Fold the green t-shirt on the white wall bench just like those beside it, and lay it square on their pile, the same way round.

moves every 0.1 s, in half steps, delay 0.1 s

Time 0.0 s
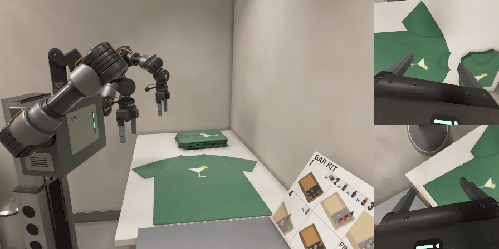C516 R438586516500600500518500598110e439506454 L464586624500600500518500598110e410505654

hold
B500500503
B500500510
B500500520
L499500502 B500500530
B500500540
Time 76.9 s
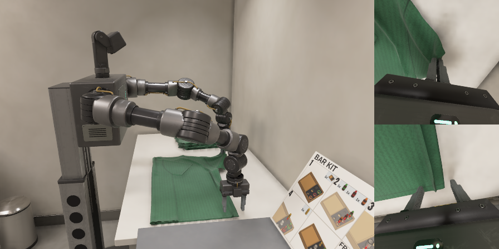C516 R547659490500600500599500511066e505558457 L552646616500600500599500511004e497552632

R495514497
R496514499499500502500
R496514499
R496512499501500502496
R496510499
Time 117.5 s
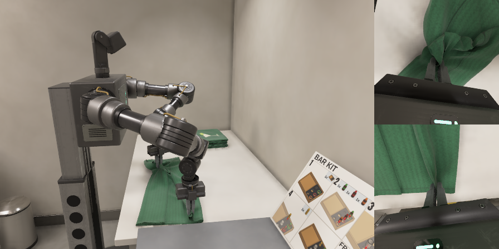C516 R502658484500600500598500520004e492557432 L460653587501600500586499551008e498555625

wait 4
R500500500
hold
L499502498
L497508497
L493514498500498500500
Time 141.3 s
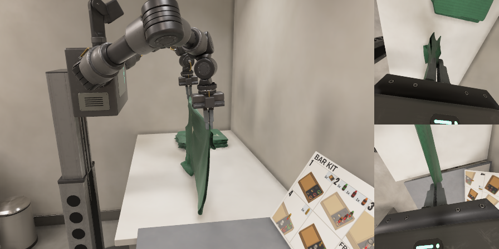C516 R522564483507600501599493511004e485478434 L506564639507600500599493511005e462478682

R537436504501500496500e494466516 L537436504503500495500e491448476
R536436502501500496500e492462521 L536436502503500495500e493456477
R536438502501500496500e489452526 L536438502501500496500e494466481
R532442503501500496500e489454526 L532442503501500496500e495470483
R529446506499500496500 L529446506501500496500e497472482
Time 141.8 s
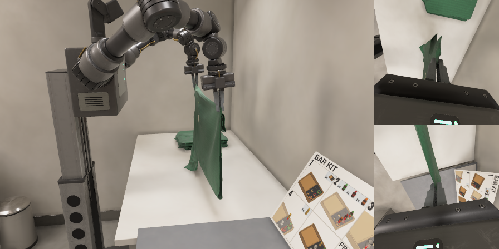C516 R532548484510599502599489511004e482467439 L515548639511599501599489511005e461467677

R526452505499500496500 L524452505e494468479
R523458502499500496500 L524458503501500498500e491464476
R518464499501500496500 L519464501501500498500e493470477
R516470499 L516468499501500498500e496480485
R513476500 L513474500e497488490
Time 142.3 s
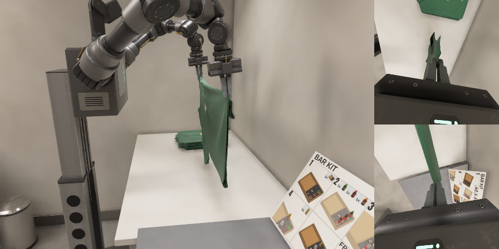C516 R537537485513599502598487511004e481462444 L521537640513599502599487511005e459460671

R509480502 L509480502499500498500e498490492
R507484502499500498500 L507486504
R506488500 L505488503
hold
R501498498
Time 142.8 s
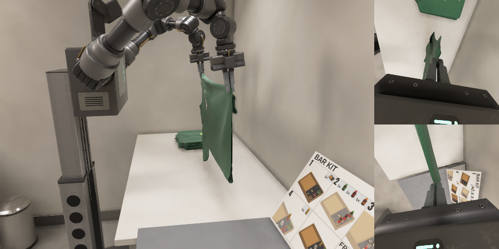C516 R539534485514599502598486511004e481460445 L522534641514599501598486511005e459458670

hold
hold
hold
hold
hold
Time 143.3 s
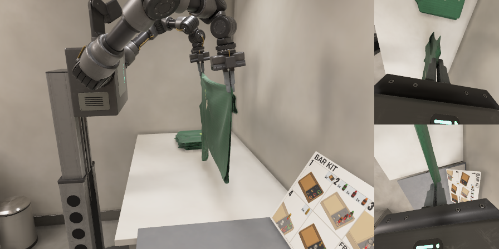C516 R539534485514599502598486511004e481460445 L522534641514599501598486511005e459458670

R498498499
hold
hold
hold
hold
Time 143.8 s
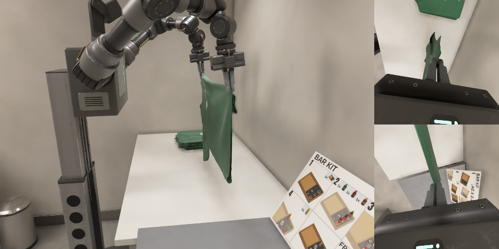C516 R539534485514599502598486511004e481460445 L522534640514599501598486511005e459458670

hold
hold
hold
hold
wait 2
R496502499 L498502501
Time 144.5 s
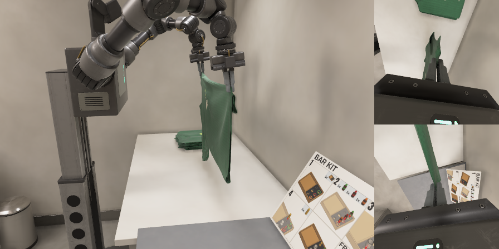C516 R539534485514599502598486511004e481460445 L522534641514599501598486511005e459458670

R494506500 L494506500
R491510498501500502500 L489510499501500502500
R487514498499500504500 L487514500501500504500
R482518497499500504500 L483518499499500504500
R479522498499500504500 L479522498500500506500
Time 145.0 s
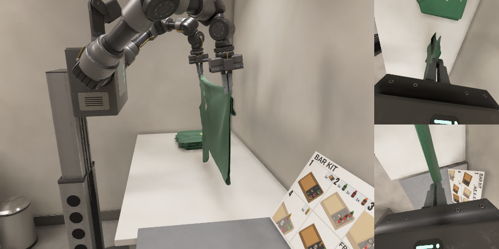C516 R537536484512599501599488511004e481461444 L520536640512599502599488511005e459459671

R474526497500500506500 L472526498500500506500
R470530496498500507500 L468530497500500506500
R463534496498500509500 L463534496498500509500
R459536495498500509500 L460536497498500509500
R457538496500500508500 L457538496498500509500
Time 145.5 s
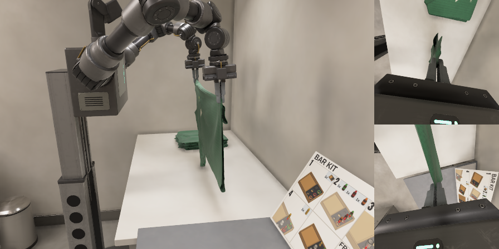C516 R528545484505600500599495511004e482465440 L511545639505600501599495511005e459463675

R455538494501500510500 L455540496499500511500
R455538494499500511500 L455538496499500511500
R455538494499500511500 L455538496499500511500e499514511
R457536496498500509500 L457536496498500509500
R457536494498500509500 L455536496500500508500
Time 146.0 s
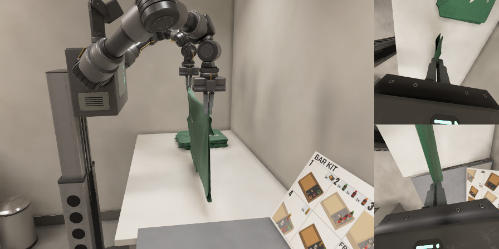C516 R517555482497600500599503511004e482470436 L500556638496600499599504511005e459468679

R457538494499500511500e503514489 L455536494500500508500
R455538494499500511500 L455538494499500511500
R455538496499500511500 L455538496499500511500
R457540496499500511500 L457538496499500511500
R459538495499500511500 L459538495499500511500
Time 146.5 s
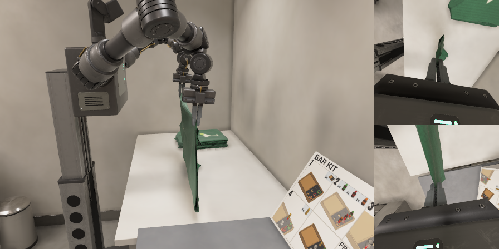C516 R506565481488599499599512511004e483475433 L489565637488599499599512511005e460473682

R457540494499500511500 L457540496499500511500
R457540494499500511500 L458540498499500511500
R459540495499500511500 L460540497499500511500
R462540497499500511500 L460540497499500511500e509524504
R462542497499500511500 L459542495499500511500e511526503
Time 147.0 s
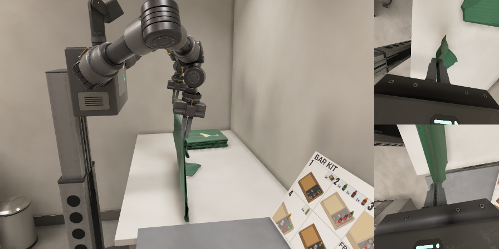C516 R495576480479598498597521511004e485482431 L478576636479598498597521511005e463480683

R461542495499500511500 L459542495499500511500e511528503
R459540495499500511500 L459542495499500511500e511540509
R457540496499500511500 L459540495499500511500e510550514
R459540495499500511500 L460540497499500511500
R459538495499500511500e510524499 L458538498499500511500
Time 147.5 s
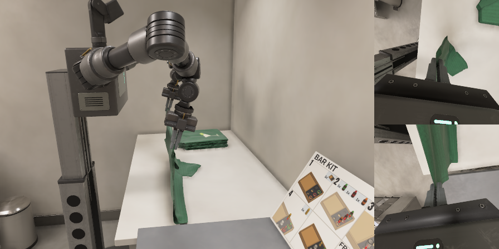C516 R485587479470595497595530510004e488490431 L468587635470595497595530511005e466491685

R457536496499500511500 L457536496499500511500
R459532495499500511500e507536496 L459532495498500509500
R461528495499500511500e503546489 L462528497498500509500
R467522495500500508500 L468522497498500509500
R472520496500500506500 L472518498500500508500
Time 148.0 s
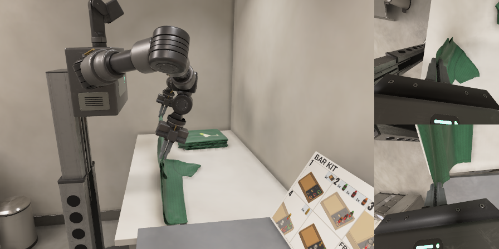C516 R475594478462593496592538510004e489497430 L458595634463593496592538510005e467497686

R477516498500500506500 L477516498500500506500
R481512499 L481512499499500504500e499522504
R487506500499500504500 L485508500e496522507
R491504498 L489504499501500502500e498520507
L494502500
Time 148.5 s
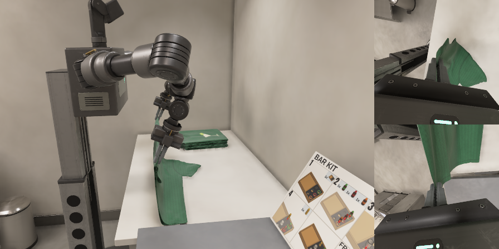C516 R470598477459591496590542510004e490502429 L453598633459591496590542510005e467504687

R498502499
hold
hold
L500500500
hold
hold
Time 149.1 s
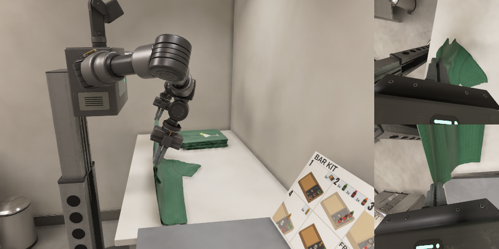C516 R470598477459591496590542510004e490502429 L453598633458591496590542510005e468504687

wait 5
R502500499 L502500501
R504502501 L506502500
R511506501499500502500 L513504500499500502500
R515510502 L520508503
R521516502499500504500 L526512505501500502500
R526518503 L532514503501500504500
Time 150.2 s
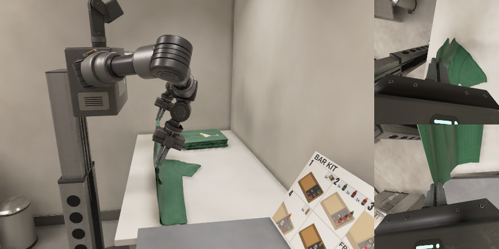C516 R472600478458590495590543510004e492504431 L456600633457590495590543510005e469505686

R528522502499500504500 L537518504499500504500
R530524502499500504500 L538520503499500504500
R530526504499500504500 L537524504
R530528504499500504500 L537526504501500504500
R530528504499500504500 L535528504501500504500
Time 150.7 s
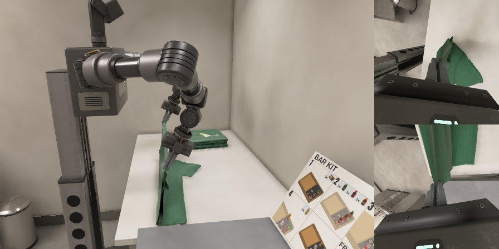C516 R480606478454589495588546510004e496508437 L466605634454589495588546510005e473509681

R528528502499500504500 L535528504499500504500
R528528502 L535528504
R528530502501500502500 L532528503501500502500
R530530502501500502500 L532530503501500502500
R530530502499500504500 L535530504501500502500e523512470
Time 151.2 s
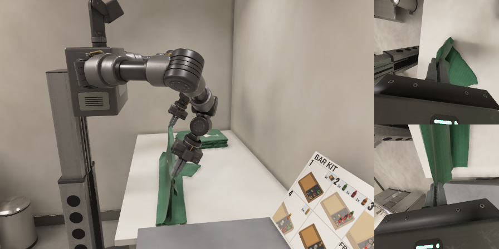C516 R487613479451587495587549509004e499512441 L474612635451587495587549510005e477513677

R530528504 L535530504499500504500
R528528504e512530521 L535530504
R528528504501500502500e510534520 L530532504501500502500
R528530502 L530532504501500502500
R528530502499500502500 L532532503501500502500
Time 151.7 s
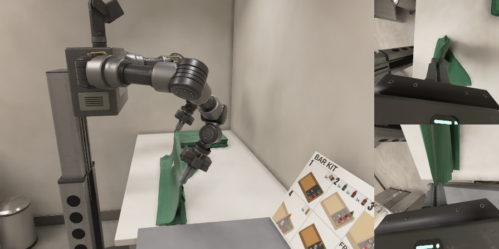C516 R495621480449586495585551509004e502519448 L482620636449586494585552509005e483518669

R528530502499500502500 L532532503501500502500
R526528503499500504500 L530530504501500502500
R524524503 L524528503
R520520503 L520524503
R515516500 L515518502501500502500
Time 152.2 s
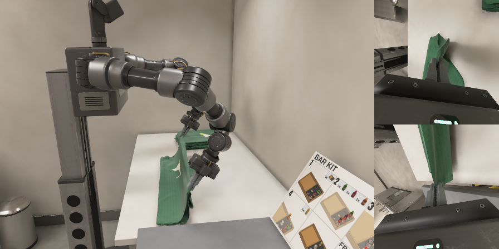C516 R502629481447584494584554509004e505526457 L491628637447584494584554510005e488525660

R508510500 L511512501e506522484
R506506500501500502500 L506508500e497520497
hold
hold
hold
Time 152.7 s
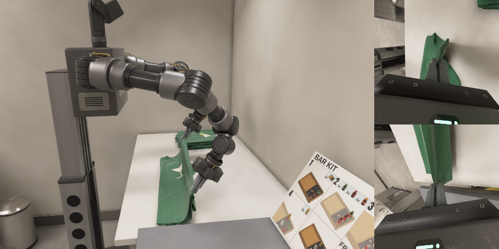C516 R504631481446584495584554509004e506527459 L493631637446584494583554510005e488529658

hold
hold
hold
hold
hold
L500498500
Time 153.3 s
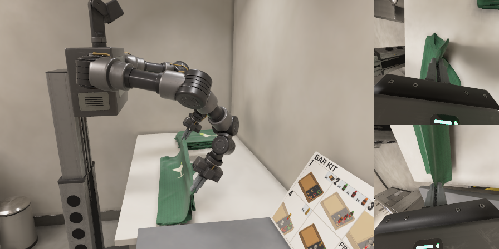C516 R504631481446584495584554509004e506527459 L493631637446584494584554510005e488529658

Re502502499 Le501502502
Re501504498 Le500504506
Re500506494 Le498506509
R500496500e500506492 Le498506509
Re500508492 Le497506511
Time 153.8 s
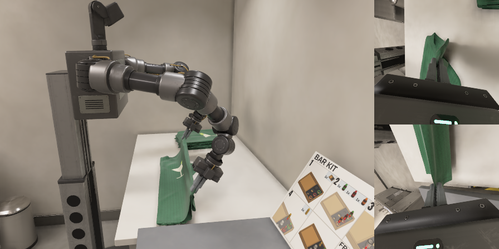C516 R504631481446584495584554509004e506528458 L493631637446584494584554510005e488530659

Re500510492 Le500508513
Re499512490 Le498510513
Re497512490 Le496512514
Re497512490 L500498500e497512511
Re498514492 Le495512512
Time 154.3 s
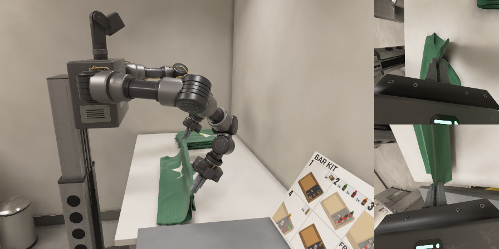C516 R504631481446584495584554509004e505531455 L493631637446584494584554510005e487533663

Re498514492 Le495512510
Re496514493 Le496512509
Re496516495 Le494516508
Re496514495 Le495514506
Re497512497 Le495510506
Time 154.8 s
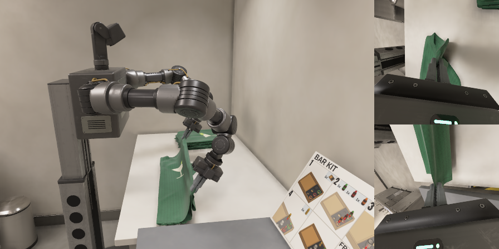C516 R504631481446584495584554509004e504534452 L493631637446584494584554510005e486536665

Re497512497 Le495510504
R499502498e497512497 Le495510504
Re498510499 L500500500e496508501
Le499508498
L500502500
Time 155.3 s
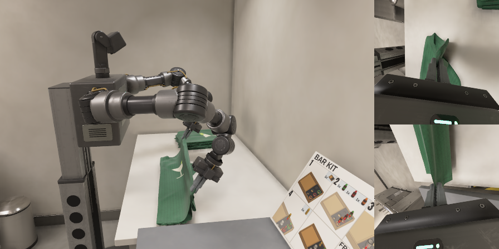C516 R504631481446584495584554509004e503537451 L493631637446584494584554510005e485538666

hold
hold
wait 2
R498500501 L498498501
R496496499 L496496499
R491492498 L491492498e495488506
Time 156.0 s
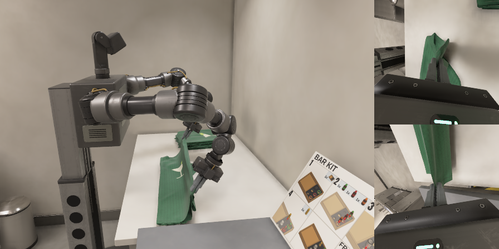C516 R504631481446584495584554509004e503537451 L493631637446584494583554510005e484539666

R487486498e495480497 L485486498e493474504
R481482499e493472496 L481480499e492466507
R483476499 L484476501e491464505
R487476498 L485476500e491470505
R491478498 L489476499e492474502
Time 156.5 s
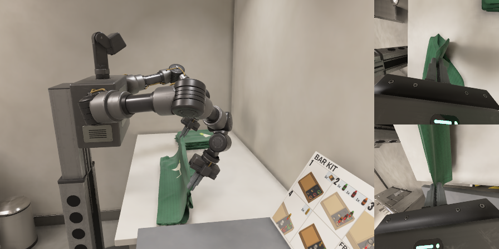C516 R501626481446584495584554509004e501531448 L489626637446584494584554510005e482531668

R496480499e497478503 L496478499e493482504
R498478501e499474511 L500478500
R500478500e500476513 L502480501
R507480502 L509480502
R513482500 L515482502
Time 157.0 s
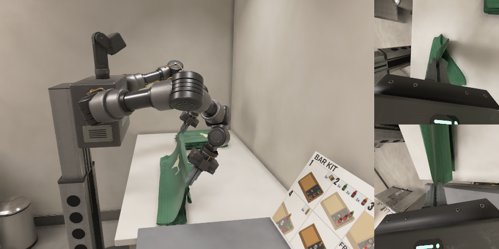C516 R500621481446584495584554509004e500527449 L488621637446584494584554510005e481528668

R515486500 L517486501
R510492499 L513492500
R504496501
hold
R500500500
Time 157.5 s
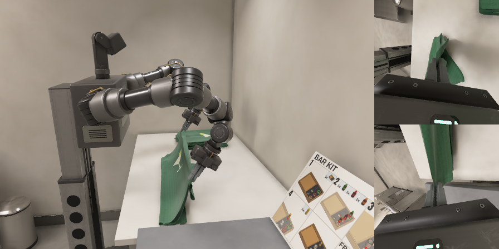C516 R503618481446584495584554509004e500524451 L492618637446584494583554510005e482526666

hold
hold
hold
hold
hold
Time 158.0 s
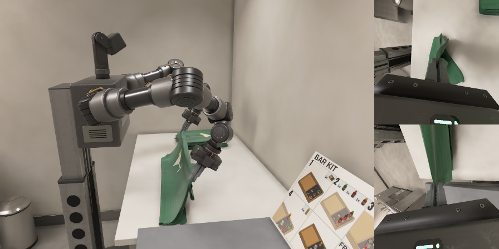C516 R503619481446584495584554509004e500524451 L492618637446584494583554510005e482526666

hold
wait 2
R500498500 L502498501
R500496500 L504494501
R502492501 L506490500
R504492501 L507488502e502482487
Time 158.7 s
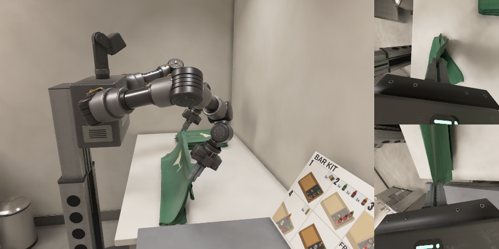C516 R503618481446584495584554509004e500524451 L492617637446584494583554510005e482525665

R506492500 L509488502e502478485
R506492498 L511486501e502480485
R506490500 L511486501e501486489
R504490501 L509488502e502490491
R502492501 L507490502
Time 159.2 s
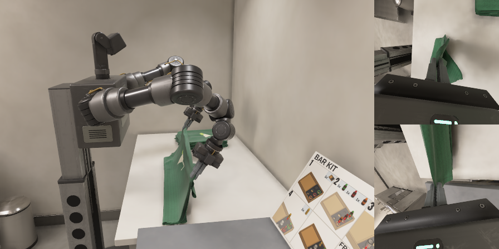C516 R505616481446584495584554509004e500523452 L495614638446584494584554510005e483521662

R502496499 L504494501
R502498499 L502496501
L500498500
hold
hold
hold
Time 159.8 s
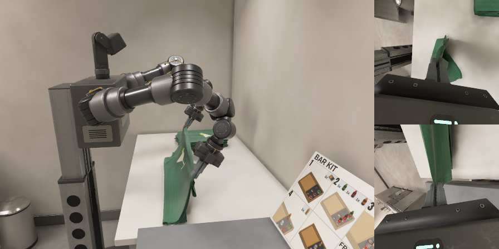C516 R505615481446584495584554509004e500522452 L496613638446584494583554510005e483520661

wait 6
R500502500 L500502500
R500504500 L500506500
R500508500499500498500 L500510500499500498500
R502512499499500496500 L501512502501500496500
R504516501500500494500 L502516501500500494500
R506518500500500492500 L504520501500500494500
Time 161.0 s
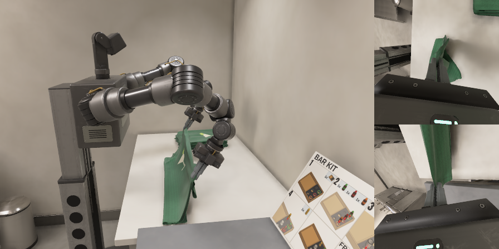C516 R505617481448585494585553509004e500524452 L496616638448585495585553510005e483522663

R509522502502500491500 L504524501500500494500
R513526500502500491500 L506526500502500491500
R515528502502500491500 L508528500502500491500
R517528501500500494500 L511530501500500492500
R521528502501500496500 L518530503500500494500
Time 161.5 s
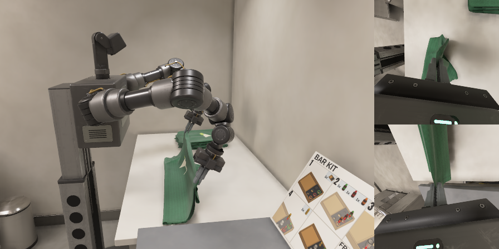C516 R508624482454589495588546509004e501527451 L498622638454588495588547510005e483526665

R526528503501500496500 L522530504500500494500
R530526502500500494500 L526528503501502496500
R530524502500500494500 L528526502501500496500
R528524502500498494500 L528526502500500494500e510530493
R528524502500500494500 L528526504500500494500
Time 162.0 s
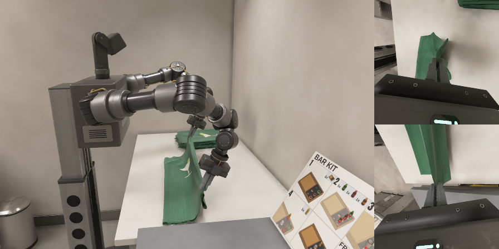C516 R515630482458591496590542510004e503531454 L503629638457590495590543510005e485530663

R528524504500500494500 L526526505502500493500
R528526504 L526524503
R528526502501500496500e508526512 L526524503501500496500
R527526500500500494500e506530507 L528524502500500494500
R528524502500500494500 L528526504500500494500
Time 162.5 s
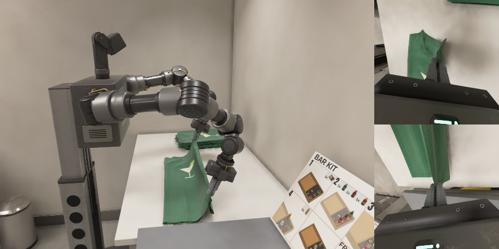C516 R523637483462592496592538510004e506538458 L511637639462592496592538510005e488537659

R526522503501500496500 L528524504500500494500
R526524505501500496500 L526526503501500496500e509532489
R526526503501500496500 L526526503501500496500e509530489
R528526502501500496500 L526526503501500496500e508530483
R526526503499500496500 L526526503
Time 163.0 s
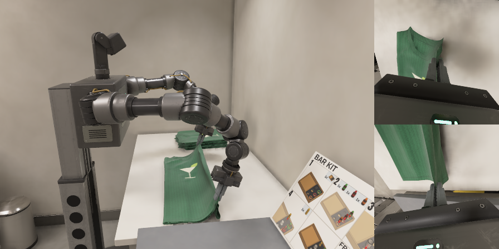C516 R530644484466594497593535510004e508543463 L518643640466594496593535510005e490544655

R526526503499500496500 L523526502501500496500
R526526503501500496500e503534516 L524526503
R524526503501500496500e502536514 L524526503501500496500
R523528502 L523528502e507536475
R523528502 L523528502e510538470
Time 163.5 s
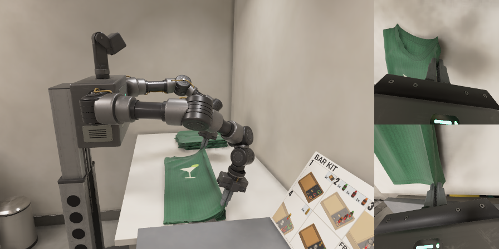C516 R536651485468595497594532510004e509551469 L524650641468595496594532511005e493552649

R521528502499500498500 L522528504501500498500e509536468
R520524505 L520526505e508534469
R519522501 L518522503e507532467
R515522502 L515522500e508526469
R513518500 L515518500e504524472
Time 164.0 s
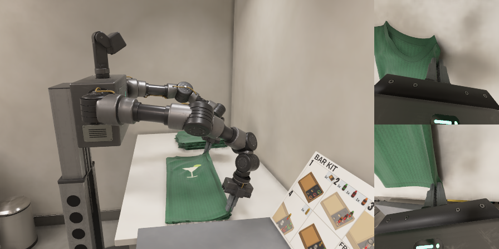C516 R541657485469595497594532510004e510557476 L529656642469595497594531511005e494559642

R511514501499500498500 L511514501
R509510502 L509508502
R504508501 L504508501
R504506499 L504506501
R502504499
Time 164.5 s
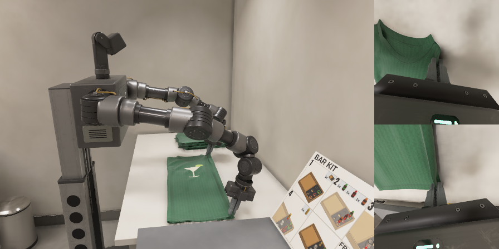C516 R544660485469595496595531510004e510562481 L532660642469595497595531511005e495565636

hold
hold
hold
R504500501501500498516 L502500501499500498515
R506500500501500496532 L506500500501500496531
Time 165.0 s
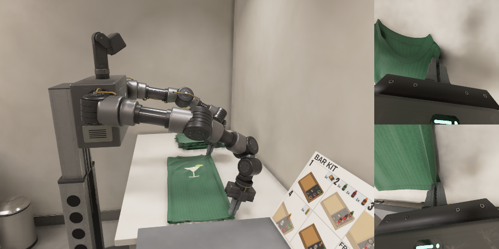C516 R544661486470595497595530510004e510562481 L532660642470595497595530511005e495565636

R511498501500500494500 L509498502500500494500
R511494501502500491528 L511492501500500492535
R511482501501500489500 L511482501502500491500
R508472500501500489506 L507472502501500489512e494474543
R504460499500500487500 L504462501500500487500e488462560
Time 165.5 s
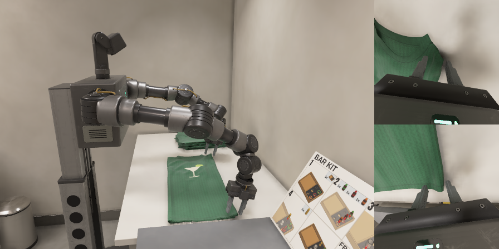C516 R547658486477597497597523511050e510557475 L534657642477597498597523511050e494560643

R500454500500500487500 L502454501500500487500e486456565
R497464505502502491500 L501464496502502491500
R497480505501504496500 L498480492501504496500
R495488506499506498500 L499488488499508498500
R492486509499510498500 L499486484499510496500
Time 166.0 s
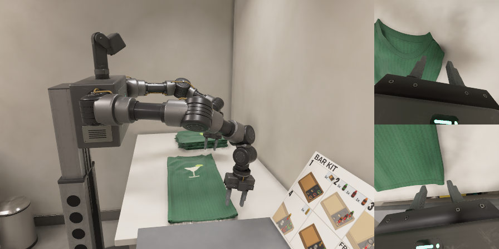C516 R546650486484599498598516509050e509550466 L534650641484599499598516509050e492553652

R487480514499514496500 L498480478499512496500
R485472519498516494505 L494476473498516494505
R481468522498520492500 L496470466498520494500
R480470523500520492500 L496470466498520494500
R486480517501514496500 L497480476499514496500
